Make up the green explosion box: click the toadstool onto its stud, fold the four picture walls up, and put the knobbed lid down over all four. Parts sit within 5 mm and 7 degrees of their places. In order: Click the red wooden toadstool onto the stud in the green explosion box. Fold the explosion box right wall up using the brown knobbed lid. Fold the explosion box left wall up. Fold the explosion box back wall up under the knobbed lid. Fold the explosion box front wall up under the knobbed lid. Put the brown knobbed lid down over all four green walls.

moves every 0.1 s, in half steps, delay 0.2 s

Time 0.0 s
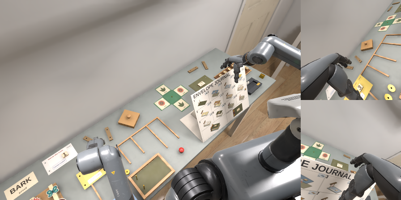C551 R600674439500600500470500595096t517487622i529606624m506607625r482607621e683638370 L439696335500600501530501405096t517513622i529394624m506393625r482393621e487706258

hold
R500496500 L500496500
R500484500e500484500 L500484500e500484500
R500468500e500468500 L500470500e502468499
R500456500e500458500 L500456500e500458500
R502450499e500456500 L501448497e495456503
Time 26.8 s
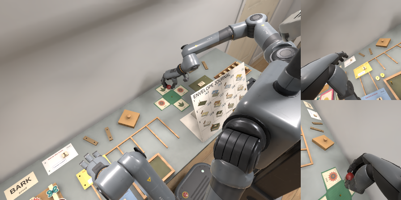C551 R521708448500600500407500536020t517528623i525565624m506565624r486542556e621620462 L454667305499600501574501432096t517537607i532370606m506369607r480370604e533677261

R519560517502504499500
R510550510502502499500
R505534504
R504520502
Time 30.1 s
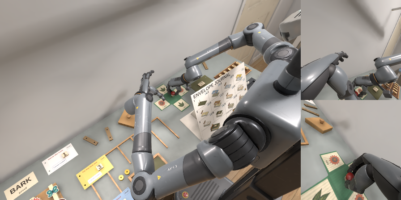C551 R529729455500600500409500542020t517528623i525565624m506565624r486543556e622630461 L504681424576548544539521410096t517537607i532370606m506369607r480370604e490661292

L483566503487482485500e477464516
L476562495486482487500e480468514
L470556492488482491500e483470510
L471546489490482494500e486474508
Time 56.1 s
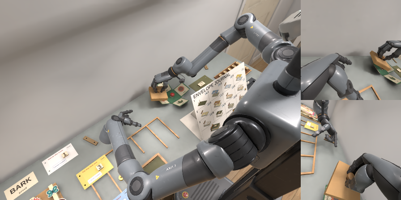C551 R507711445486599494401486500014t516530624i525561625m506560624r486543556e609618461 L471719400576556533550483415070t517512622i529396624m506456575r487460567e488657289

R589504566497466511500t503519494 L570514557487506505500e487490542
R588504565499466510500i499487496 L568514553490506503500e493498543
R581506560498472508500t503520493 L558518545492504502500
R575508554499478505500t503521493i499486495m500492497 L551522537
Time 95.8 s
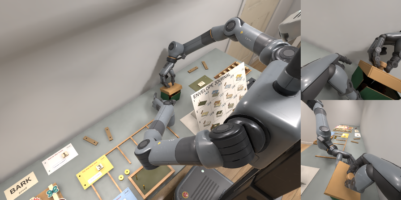C551 R522711456528587460411509456014t517529624i525561625m506559624r486543556e595621457 L511730444539547579590500456072t517514621i529395624m506456575r487460567e492664321

R507506492519500512500t503517495i499487495m500496498
R507506492522500518500t502517495 L501500497t500497501
R507508492525500520500m500497499 L502500492t500497501
R507510492526500522500 L502498480t500497501
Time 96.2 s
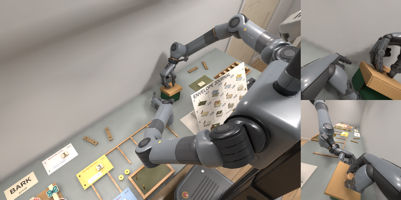C551 R523712455522593469410507457015t517529624i525561625m506559624r486543556e599618458 L510730445539547579590499456072t517514621i529395624m506456575r487460567e492664323

R505508493525500520500t502518495 L499494466
R505508493522500518500 L483484450500504500500
R505508493521500516500 L465474439500508500500t500501500
R504508495516500512500 L455462438500508500500
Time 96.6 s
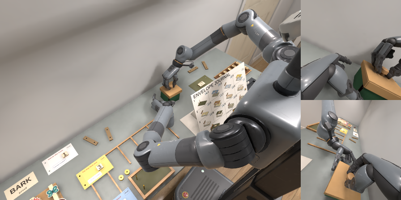C551 R524714454507599488410502457015t517529624i525561625m506560624r486543556e608614461 L510729440539547579590500456069t517511622i529395624m506456575r487460567e491664319

R501504497509500508500 L454454444500510500500
L464462461
R500506500 L477476476500506500500
L490490490
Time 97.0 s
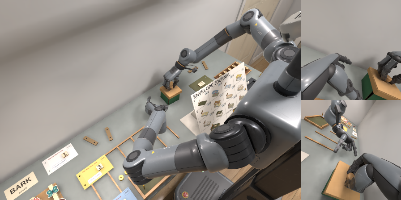C551 R524715454500600499409499458015t517529624i525561625m506560624r486543556e614614461 L500720427543548576587500451071t517513622i529395624m506456575r487460567e484654306

L494494497
hold
hold
hold
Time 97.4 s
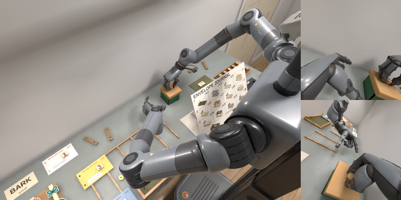C551 R524715454500600499409499458015t517529624i525561625m506560624r486543556e614614461 L499718425545548576586500449071t517513622i529395624m506456575r487460567e482650303

hold
hold
hold
hold
hold
hold
hold
hold
hold
Rt501518495m500495498
hold
hold
hold
hold
hold
hold
hold
hold
hold
hold
hold
hold
hold
hold
hold
Rt500517495
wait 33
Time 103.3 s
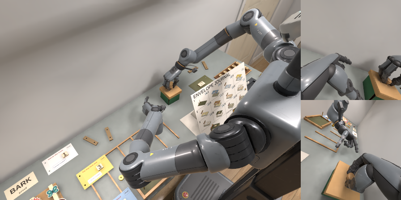C551 R524715454500600499409499458015t516529624i525561625m506560624r486543556e614614461 L498718425545547576586500449071t517513622i529395624m506456575r487460567e482650302

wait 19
R503502501
R504498502t501513497i499490497m500496499
R504498502t501504499i500497499m500499499
Rt501500500i500501500m500501500
Rt501499500i500502500m500501500
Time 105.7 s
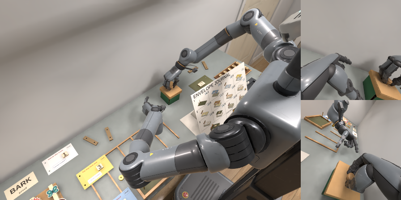C551 R524714454500600498409499457015t515529624i525561625m506561625r486543556e614614461 L498718425545547576586500449071t517513622i529395624m506456575r487460567e482650302

Rt500498500i500502500m500502500
Rt500498500i500502500m500502500
Rt500497500i500502500m500503500
Rt500498500
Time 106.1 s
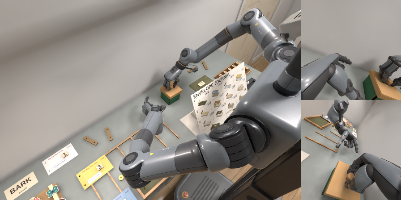C551 R525714454499600498410499457019t516527624i525564625m506562625r486543556e615614461 L498718425545547576586500449071t517513622i529395624m506456575r487460567e482650302

Rt500501500i500503500m500502500r500499503
Ri500502500r500499505
Rt501500500i500502500m500502500r500499505
R500498500t501494500i501507499m500508500r500499505
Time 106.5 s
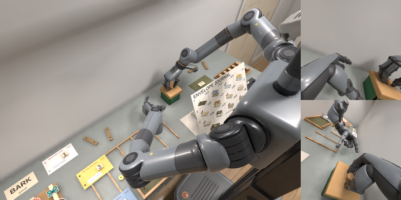C551 R524714454499600498410499457024t516525624i525566625m506565625r486543557e615614461 L498718425545547576586500449071t517513622i529395624m506456575r487460567e482650302

R500496500t500490500i501510499m500511500r500499505
R502488499r500499505
R502478499r500499503
R500464500t500498500
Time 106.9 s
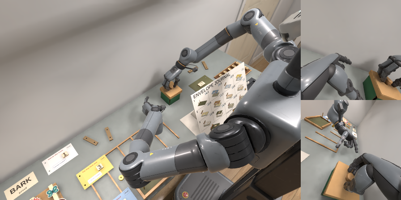C551 R524714454499600498410499457035t517521624i526573625m506572625r487541563e615613461 L498718425545547576586500449071t517513622i529395624m506456575r487460567e482650302

R504450502
R515440510
R526434517
R536432526
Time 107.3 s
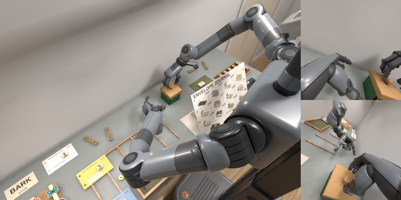C551 R525707454499600498410499457044t516516624i526577624m506577625r487540566e617608461 L498718425545547576586500449071t517513622i529395624m506456575r487460567e482650302

R538432526
R531448521
R520466514
R511482507
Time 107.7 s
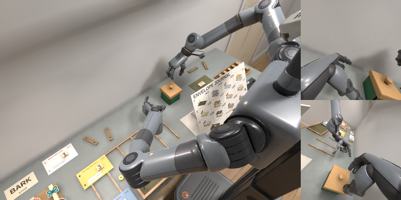C551 R532692459499600498409498458044t516516624i526577624m506577625r487540566e626599459 L498718425545547576586500449071t517513622i529395624m506456575r487460567e482650302

R505492504
R501498502
hold
hold
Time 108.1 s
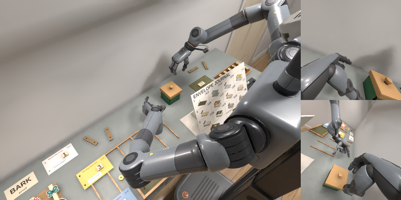C551 R535687461499600498410498457044t516516624i526577624m506577625r487540566e630596458 L498718425545547576586500449071t517513622i529395624m506456575r487460567e482650303

hold
hold
hold
hold
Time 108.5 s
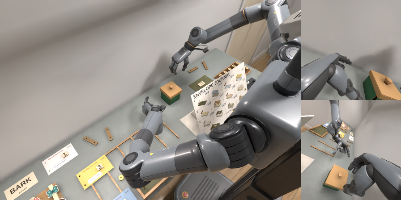C551 R535687461499600498410499457044t516516624i526577624m506577625r487540566e630596458 L498718425545547576586500449071t517513622i529395624m506456575r487460567e482650303

hold
hold
hold
hold
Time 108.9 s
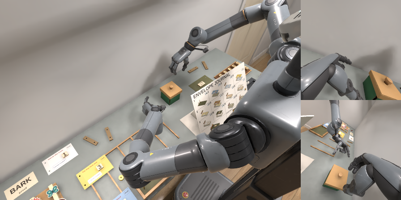C551 R535687461499600498410499457044t516516624i526577624m506577625r487540566e630596458 L498718425545547576586500449071t517513622i529395624m506456575r487460567e482650302

done
